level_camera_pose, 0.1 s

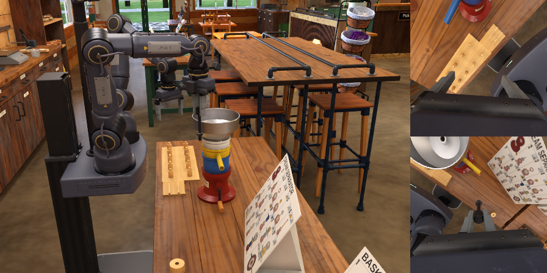R -27 408 1268, 0 100 -1, 75 -1 -66, 20. L -167 546 1658, 0 100 0, -76 0 -65, 110. Base. Camera 1602, -1 37 93, 100 2 0
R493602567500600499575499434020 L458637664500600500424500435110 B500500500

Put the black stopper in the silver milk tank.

R498596582500600500575500434000 L458637665500600500424500435110
